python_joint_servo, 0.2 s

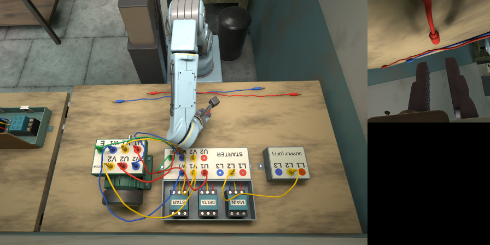R joints 104 30 9 93 -25 124 -15, 73 -407 49, 44 60 -67, -80 60 1, 19. Torso joints 291. Base. Camera 13 -753 779, -3 40 -92, 100 -1 -4
arm.servo_j([1.814, 0.517, 0.155, 1.619, -0.430, 2.171, -0.266])
arm.gripper.move(0.019)
torso.move(0.291)
base.move(0.000, 0.000, 0.000)

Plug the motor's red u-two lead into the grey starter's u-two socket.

arm.servo_j([1.800, 0.509, 0.138, 1.676, -0.384, 2.099, -0.245])
arm.gripper.move(0.020)
